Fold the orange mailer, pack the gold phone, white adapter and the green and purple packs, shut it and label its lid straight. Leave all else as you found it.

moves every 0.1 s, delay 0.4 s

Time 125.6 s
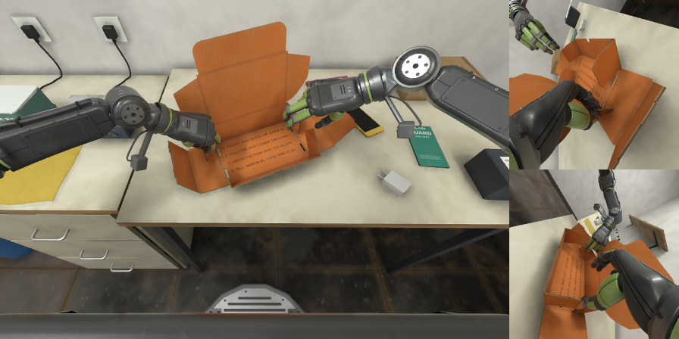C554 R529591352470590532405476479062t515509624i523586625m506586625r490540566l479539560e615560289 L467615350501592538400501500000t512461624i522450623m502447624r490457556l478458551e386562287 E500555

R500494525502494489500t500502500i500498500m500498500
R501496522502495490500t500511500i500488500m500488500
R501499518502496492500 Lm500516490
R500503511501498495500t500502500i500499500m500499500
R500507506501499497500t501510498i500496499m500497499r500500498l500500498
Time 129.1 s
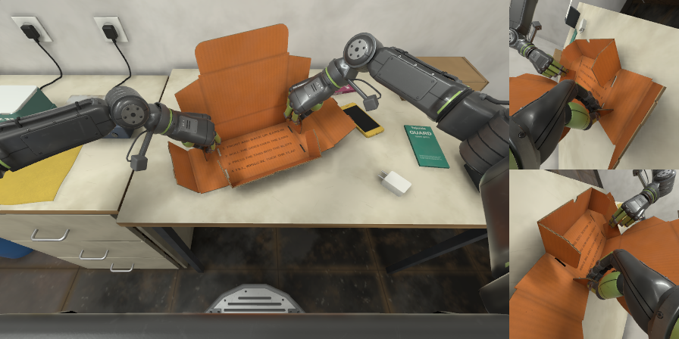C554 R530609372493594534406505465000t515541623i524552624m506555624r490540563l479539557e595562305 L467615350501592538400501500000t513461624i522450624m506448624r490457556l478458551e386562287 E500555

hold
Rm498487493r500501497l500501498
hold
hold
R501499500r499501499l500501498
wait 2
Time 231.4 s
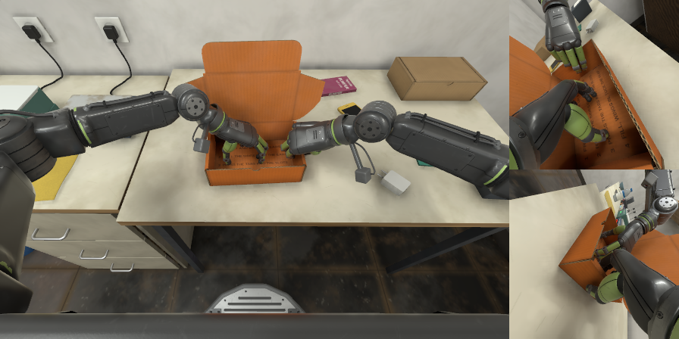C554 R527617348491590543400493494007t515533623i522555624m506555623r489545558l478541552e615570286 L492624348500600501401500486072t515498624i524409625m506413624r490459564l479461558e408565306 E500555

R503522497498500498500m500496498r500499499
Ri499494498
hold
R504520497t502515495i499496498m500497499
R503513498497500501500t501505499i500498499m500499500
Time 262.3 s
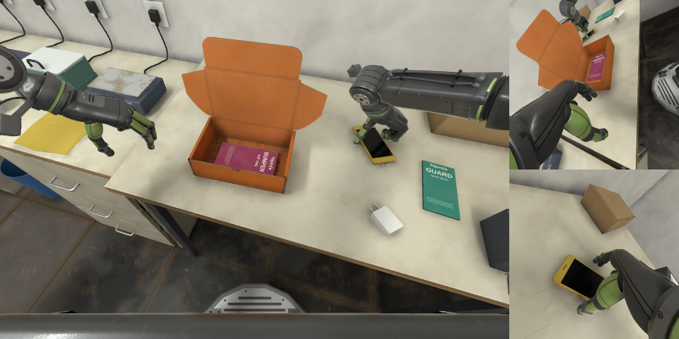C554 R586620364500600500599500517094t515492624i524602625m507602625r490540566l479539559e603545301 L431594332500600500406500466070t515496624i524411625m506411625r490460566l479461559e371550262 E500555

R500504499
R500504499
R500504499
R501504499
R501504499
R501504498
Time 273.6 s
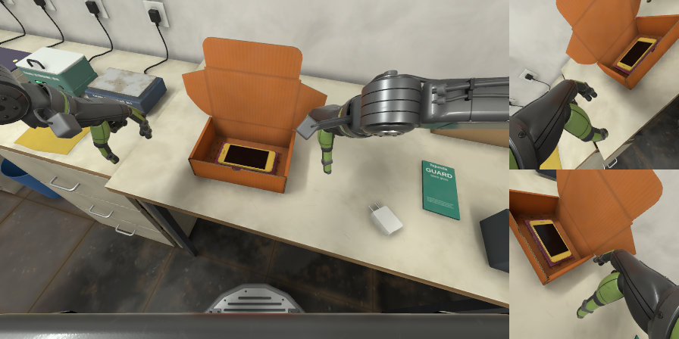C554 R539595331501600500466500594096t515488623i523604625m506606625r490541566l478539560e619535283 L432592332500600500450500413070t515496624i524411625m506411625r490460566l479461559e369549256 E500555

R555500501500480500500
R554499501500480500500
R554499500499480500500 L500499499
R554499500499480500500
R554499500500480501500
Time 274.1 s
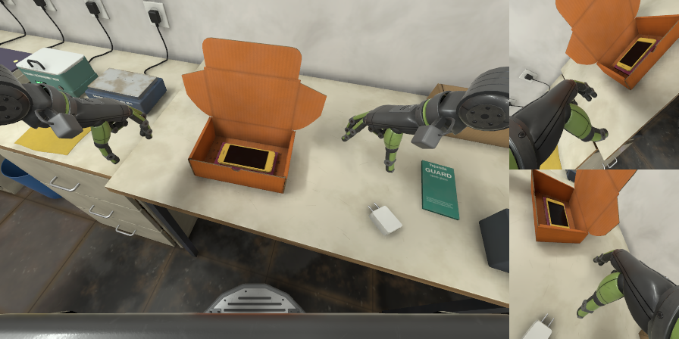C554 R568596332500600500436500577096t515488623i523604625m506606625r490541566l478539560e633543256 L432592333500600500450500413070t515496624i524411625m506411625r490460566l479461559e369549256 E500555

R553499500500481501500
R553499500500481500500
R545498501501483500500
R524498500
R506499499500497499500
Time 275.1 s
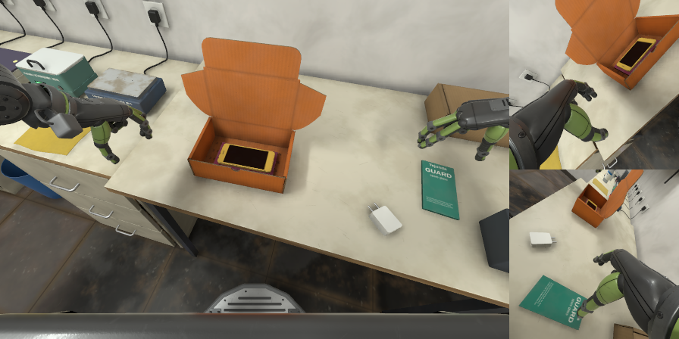C554 R609596334499600500407499537096t515488623i523604625m506606625r490541566l478539560e633545254 L432592332500600500450500413070t515496624i524411625m506411625r490460566l479461559e369549256 E500555

hold
R499499499
hold
hold
hold
B496494500
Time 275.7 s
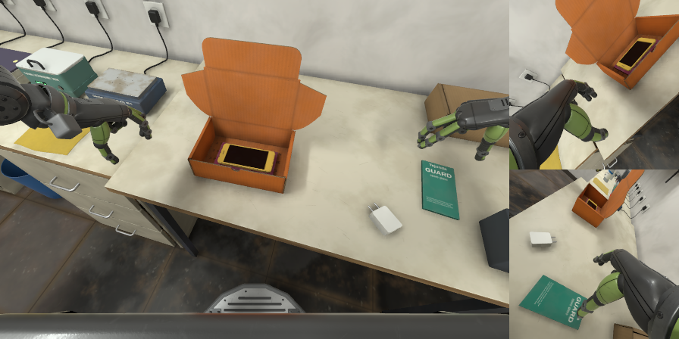C554 R609596334500600500407500537096t515488623i523604625m506606625r490541566l478539560e633545254 L431592332500600500450500413070t515496624i524411625m506411625r490460566l479461559e369549256 E500555

B488485500
B482477500
B483478500
B491487500
hold
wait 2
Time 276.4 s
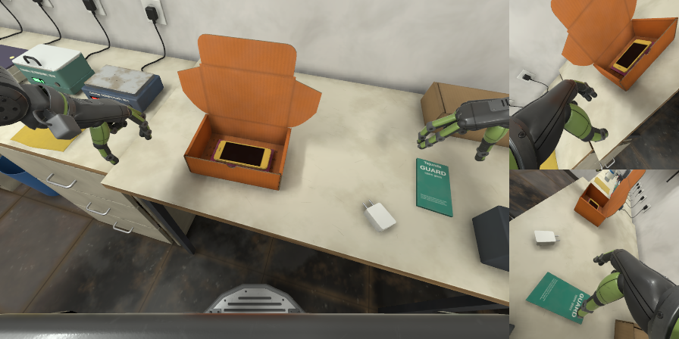C555 R610596333500600500407500537096t515488623i523604625m506606625r490541566l478539560e635545252 L432593331501600499450500413070t515496624i524411625m506411625r490460566l479461559e370548254 E500555

hold
hold
hold
hold
hold
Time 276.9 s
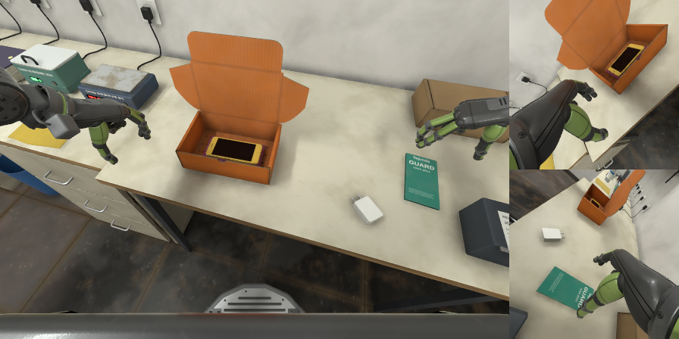C555 R609595334500600500407500537096t515488623i523604625m506606625r490541566l478539560e634545253 L431593332500600499450500413070t515496624i524411625m506411625r490460566l479461559e369549254 E500555

hold
hold
Ri499501499m500495500
Ri496502499m498472496
Ri494502499m498447477
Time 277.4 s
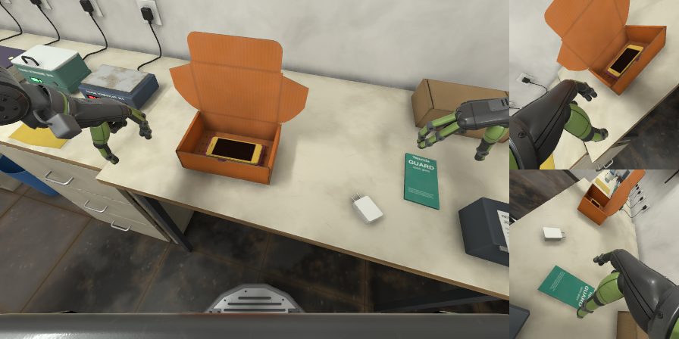C554 R609596334500600500407500537096t515488623i523604625m506606625r490541566l478539560e633545254 L431592332500600500450500413070t515496624i524411625m506411625r490460566l479461559e369549256 E500555

Ri493503498m500447460
Rm502467455
hold
hold
Rt500499500m500500496
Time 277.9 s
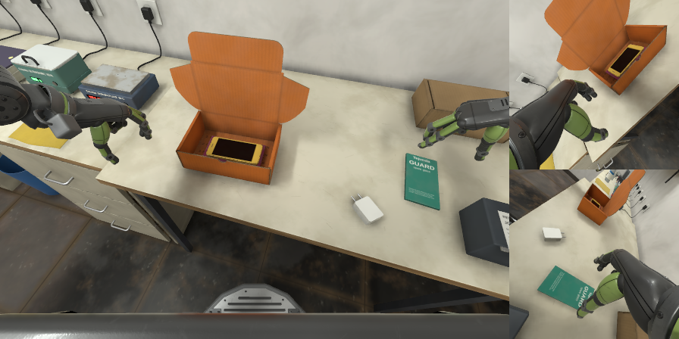C554 R609596334500600500407500537087t515488623i520603625m504576620r490541566l478539560e633545254 L431592332500600500450500413070t515496624i524411625m506411625r490460566l479461559e369549256 E500555

hold
hold
hold
hold
hold
hold
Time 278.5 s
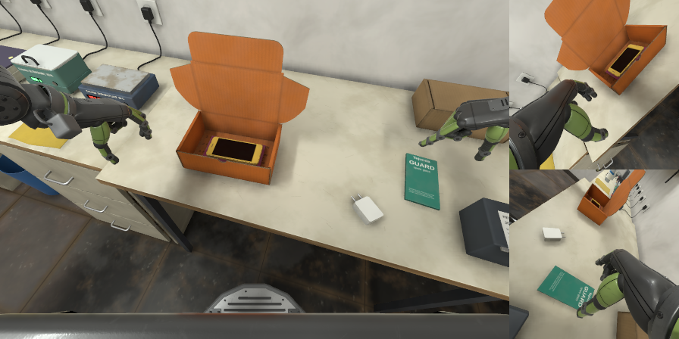C554 R609596334500600500407500537070t515488623i515601625m506544574r490541566l478539560e633545254 L431592332500600500450500413070t515496624i524411625m506411625r490460566l479461559e369549256 E500555

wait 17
R501521496i500504499
R502543493
R502551493500500499500
R502544495
R501532497
R500520499
R499509499
hold
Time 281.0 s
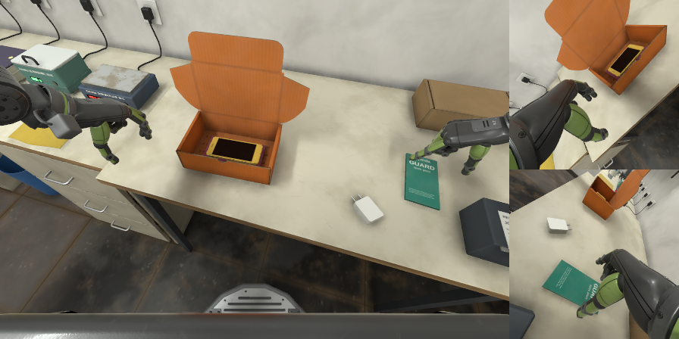C554 R610610333500600500407500537071t515488623i515604624m506544574r490541566l478539560e633548254 L431592332500600500450500413070t515496624i524411625m506411625r490460566l479461559e369549256 E500555

hold
hold
hold
hold
R500500499
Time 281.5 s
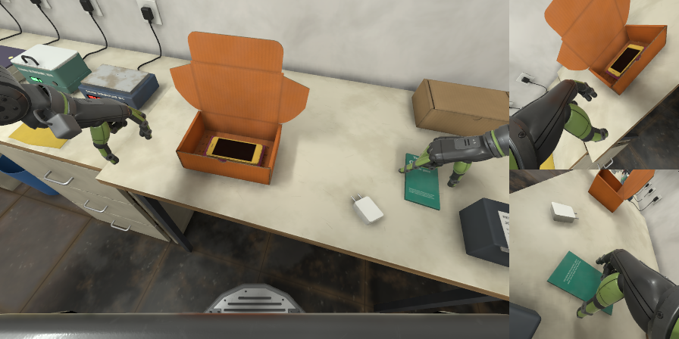C554 R610621332500600500407500537071t515488623i515604624m506544574r490541566l478539560e633549255 L431592332500600500450500413070t515496624i524411625m506411625r490460566l479461559e369549256 E500555

R500502499
R499503499
R499503499
R500504499
R500504500
R500504500
R500504499
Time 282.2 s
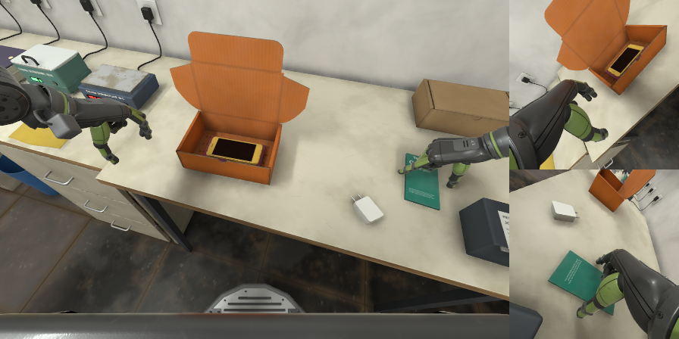C554 R610622332500600500407500537071t515488623i515604624m506544574r490541566l478539560e633550256 L431592332500600500450500413070t515496624i524411625m506411625r490460566l479461559e369549256 E500555

R499498499
R500498499t500501500
hold
hold
hold
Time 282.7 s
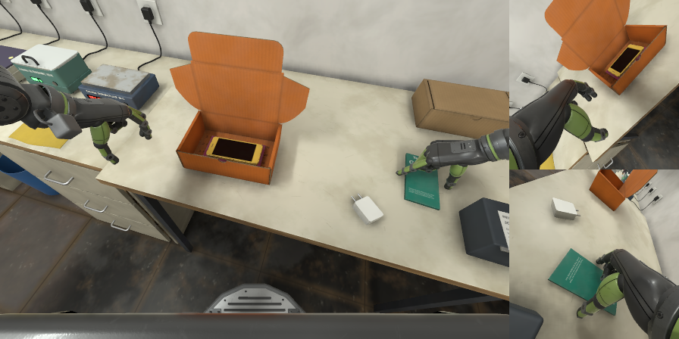C554 R610624332500600500407500537072t515488623i515605624m506544574r490541566l478539560e633550256 L431592332500600500450500413070t515496624i524411625m506411625r490460566l479461559e369549256 E500555

hold
Rt500510501i500495501
Ri500488501
Rt500509501i500489501
Rt500505500i500496500
Ri500499500
Rt500501500i500496500
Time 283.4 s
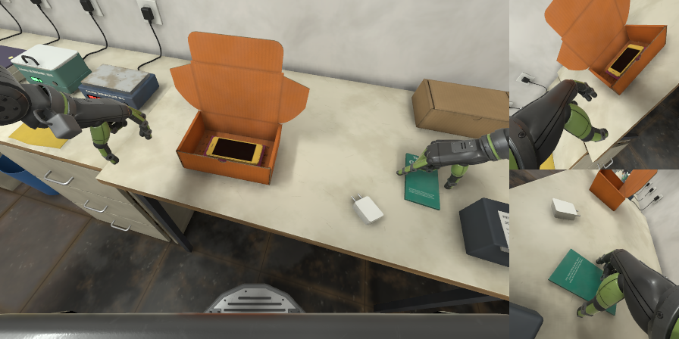C554 R610624332500600500407500537068t515490623i515604624m506544574r490541566l478539560e633550256 L431592332500600500450500413070t515496624i524411625m506411625r490460566l479461559e369549256 E500555

R500500498
R500497498i500494501
R500494499t500504500i500492500
Rt500507501i500493501
R499497500t501514501i501489501m500500497r500500498l501501498
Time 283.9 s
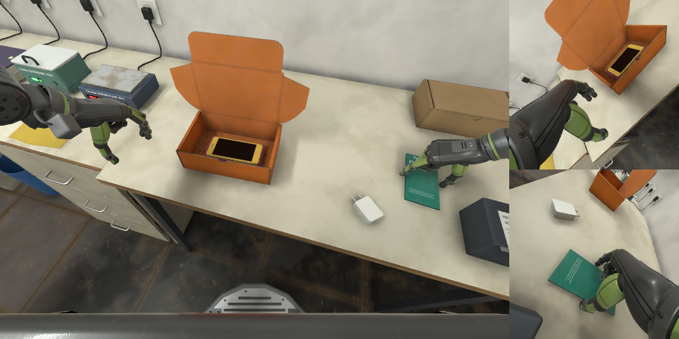C554 R610623332500600500407500537055t515500624i515597625m506544574r490541566l478539560e633550256 L431592332500600500450500413070t515496624i524411625m506411625r490460566l479461559e369549256 E500555

Rt501511500i501491501r500500497
R499499499t500506500i500494500m500500497l501500497
R499502499t500505500i500496500m500500497r500500497l500500498
R499505499t500506500i500496500m500500497r500500497l500500498
R499505499m500500497l500500498
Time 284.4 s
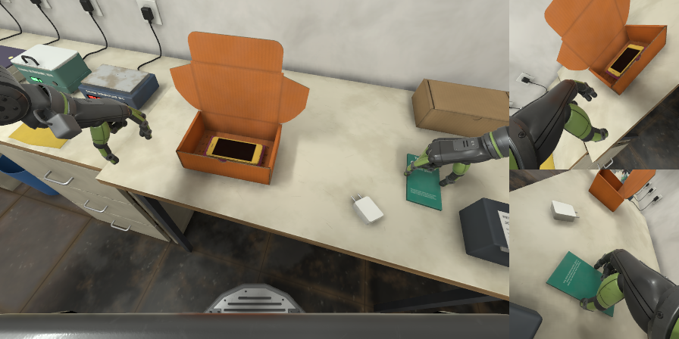C554 R610622332500600500407500537045t515506625i515588626m506544573r490541566l479539559e633550256 L431592332500600500450500413070t515496624i524411625m506411625r490460566l479461559e369549256 E500555

R500506499t500508499i500496500m500500497r500500497l501501498
Rt501510499i501493500m500500497l501501498
Rt501512499i501492500m500500497r500501497l500501498
R500506499t501513500i501491500
Rt501515499i501490499m500501498r499501498l500501498
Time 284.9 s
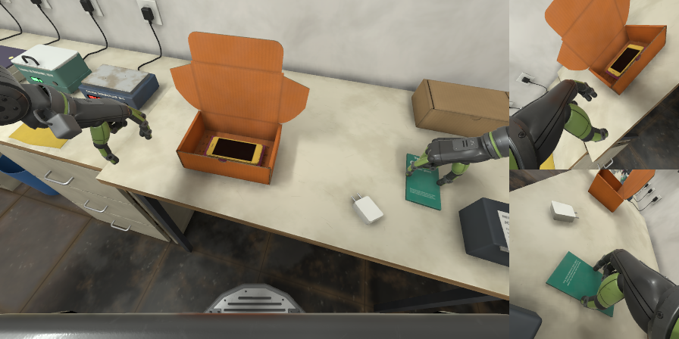C554 R610622333500600501407499537040t515508625i515583626m506544568r490541561l479539555e633550256 L431592332500600500450500413070t515496624i524411625m506411625r490460566l479461559e369549256 E500555

Ri501489499
hold
Rt501516499m500500499r500501499l500501499
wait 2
R500500499
R500492499
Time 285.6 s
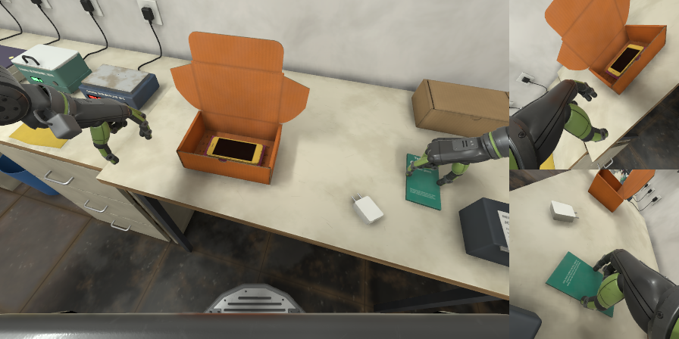C554 R610622333500600501407499537041t515508624i515582625m506545563r490542557l478542551e633550256 L431592332500600500450500413070t515496624i524411625m506411625r490460566l479461559e369549256 E500555

R500473500
R498455500
R495450499500501500500
R489455499500503500500
R478468501500508500500
R466482502500512500500
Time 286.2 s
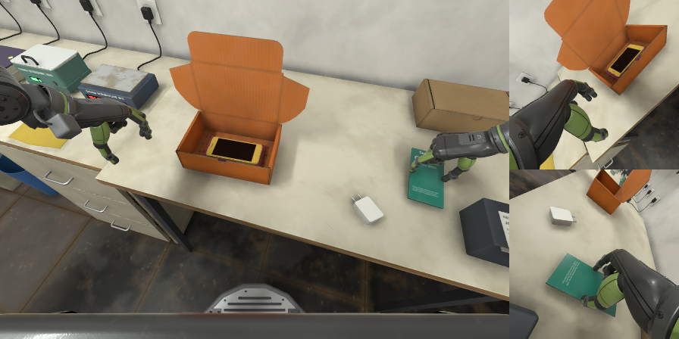C554 R610615332500600500407500537040t515509624i515583626m506545563r490542556l478542551e633549254 L431592332500600500450500413070t515496624i524411625m506411625r490460566l479461559e369549255 E500555

R457492502500516500500
R452498502500518500500
R450500502500519500500
R450499503500519499500e497495511
R450499503500519500500e495493518
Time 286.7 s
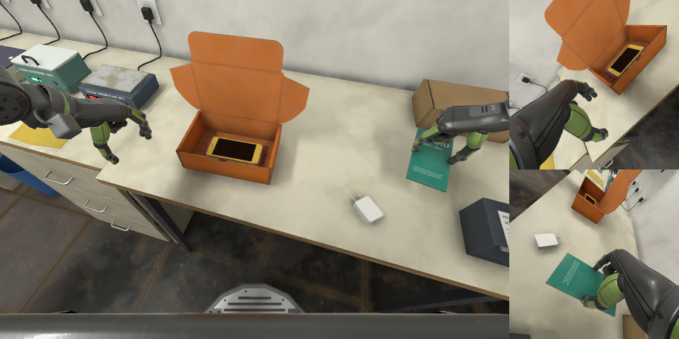C554 R596598333501600500415500552039t516509624i515583626m506545563r490542556l478542551e634547250 L431592332500600500450500413070t515496624i524411625m506411625r490460566l479461559e369549256 E500555

R450499503500519500500e494493525
R451500502500519500500e492492529
R450499502501520500500
R450499503501520500500
R450498503501520500500
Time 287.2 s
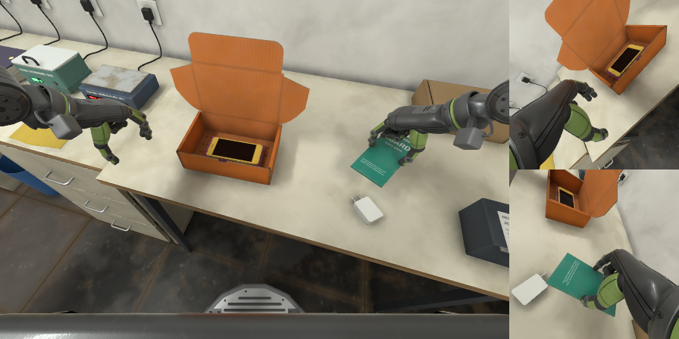C554 R572598334501600500434501575039t516509624i515583626m506545563r490542556l478542551e633546254 L431593332500600500450500413070t515496624i524411625m506411625r490460566l479461559e369548256 E500555

R451499503501519500500
R450499503501519500500
R450499505501518500500e453491554
R450498506501517500500e447491550
R451498507501516500500e443494544
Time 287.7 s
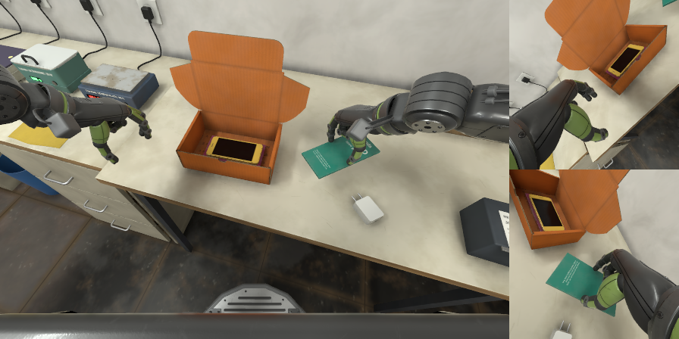C554 R543598335501600500466501594039t516509624i515583626m506545563r490542556l478542551e621540281 L431592332500600500450500413070t515496624i524411625m506411625r490460566l479461559e369549256 E500555

R451499509501515500500e441497538
R451499511501513500500e441498531
R451499512501512500500e440501525
R451499514500511500500e440503519
R451499516500511500500e440504514
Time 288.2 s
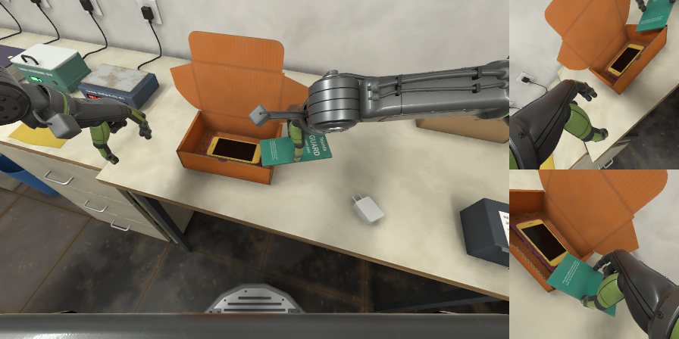C554 R519598338501600500494500600039t516509624i515583626m506545563r490542556l478542551e600537302 L432592332500600500450500413070t515496624i524411625m506411625r490460566l479461559e369549255 E500555

R452500516501510500500e440505509
R455499515501509501500e446505504
R473499509501506501500
R492498502
R502498499
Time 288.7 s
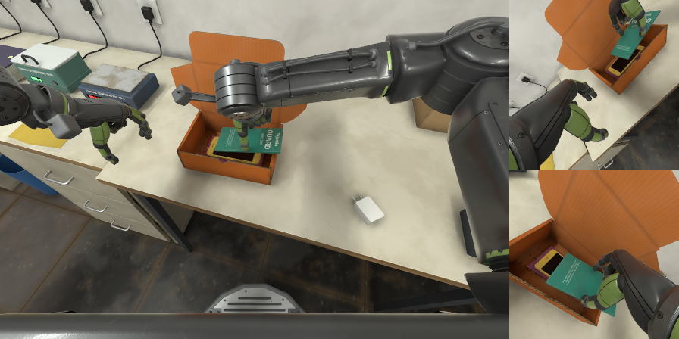C554 R492599346501600499516501599039t516509624i515583626m506545563r490542556l478542551e568538315 L432593332500600500450500413070t515496624i524411625m506411625r490460566l479461559e370549255 E500555

hold
hold
hold
R502516502
R505532504500499500500
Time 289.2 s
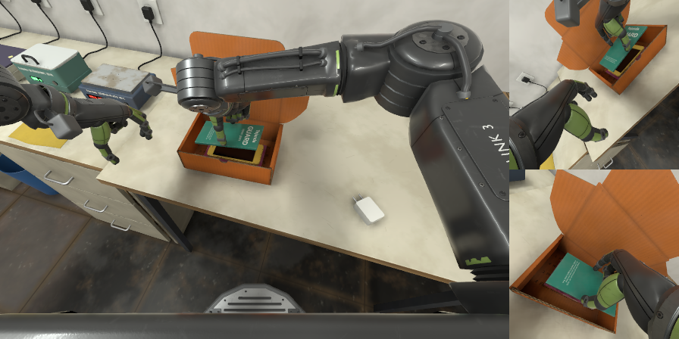C554 R483599349501600499523500597039t516509624i515583626m506545563r490542556l478542551e553539316 L432592332500600500450500413070t515496624i524411625m506411625r490460566l479461559e370549255 E500555

R505537504
R504531502e496517501
R502523499e495511500
R501515499
R501507499
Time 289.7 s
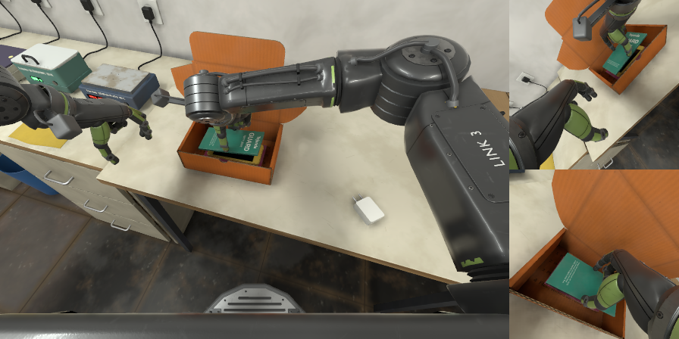C554 R484608350501600499522501598039t516509624i515583626m506545563r490542556l478542551e554543316 L432593332500600500450500413070t515496624i524411625m506411625r490460566l479461559e370549255 E500555

R501502499
hold
R501502499
hold
R501504499
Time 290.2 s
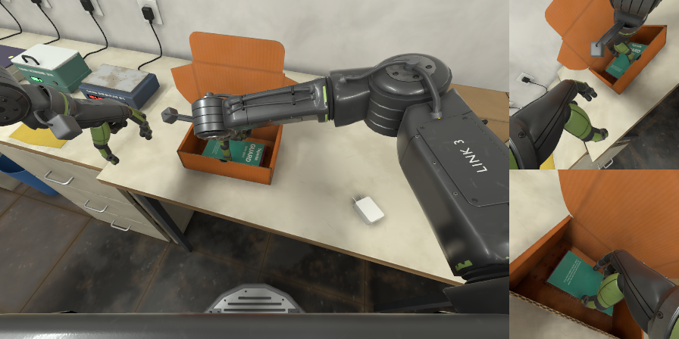C554 R484616351500600499522500598039t515509624i515583626m506545563r490542556l478542551e553549317 L432593332500600500450500413070t515496624i524411625m506411625r490460566l479461559e370549256 E500555

R501506499
R501499499
hold
Rt501513499i501487499r500501499
hold
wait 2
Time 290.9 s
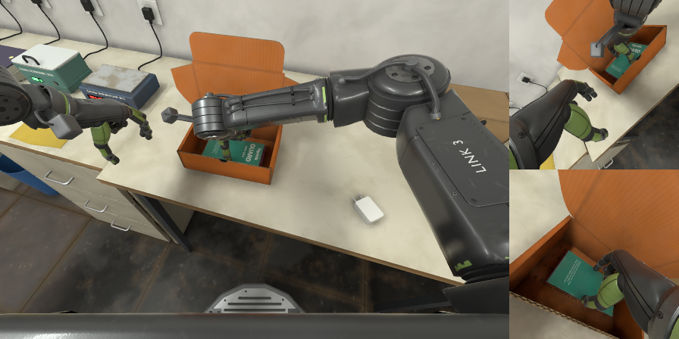C554 R483616351501600499522501598040t515509624i515583626m506545563r490542556l478542551e553549317 L432593332500600500450500413070t515496624i524411625m506411625r490460566l479461559e370549256 E500555

Rt501511499i501489499
R501499499t500505500i500496500
R501498499t500499500i500501500
Rt500497501i500503501
Rt500495501i500505501
Rt500495501i500505501
Rt500496500
Ri500502500
hold
Ri500500499
R502498499i500499500
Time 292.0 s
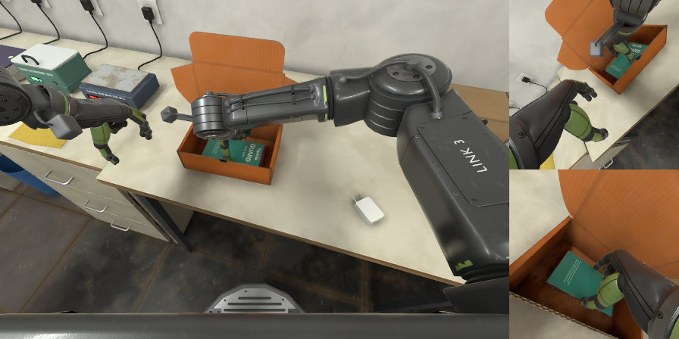C554 R483616351501600499522501598047t515505625i515589627m506545563r490543556l478542551e553549316 L432593332500600500450500413070t515496624i524411625m506411625r490460566l479461559e370549255 E500555

R503498498
Ri500501500m500500501r500499501l500500501
R501499499t500497500i500504500m500499505r500498504l500498503
Rt500496499i500505499m500500506l501497504
Rt500496499i500505499m500500506r500498506l500499503
R501496499m500500506r500500504l500500502
R501490499t500498500m500499505r500500503l500500502
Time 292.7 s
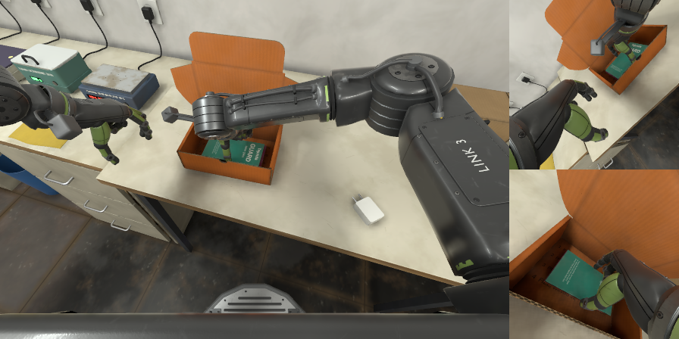C554 R484616351501600499522501598049t515503625i515589626m506545563r490543556l478542551e553548316 L432593332500600500450500413070t515496624i524411625m506411625r490460566l479461559e370549255 E500555

R501477498i500501500r500500502
R500460496r500499503l500500502
R503455493500497500500t500505500i500495500m500500501l501499503e508473498
R508463491499493500500t500505500i500495500
R515477489499489500500
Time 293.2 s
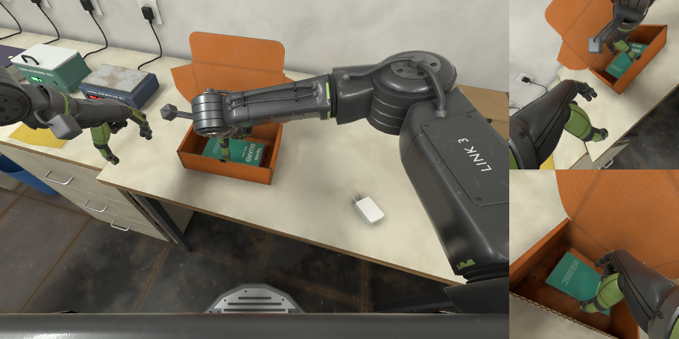C554 R484612351501600499522500598056t515498624i515595625m506544573r490541563l478540556e554546316 L432593332500600500450500413070t515496624i524411625m506411625r490460566l479461559e370549255 E500555

R521489488499484500500t500503498i500495495l500500501
R526497488500481500500t500504495i500495494
R526499488500481500500t500504497i500498499
R526500487499481500500t500507501i500495501m500500499r500501499l500500499
R525500486499481500500t500501498i500500499m501500500r500500501l501500500
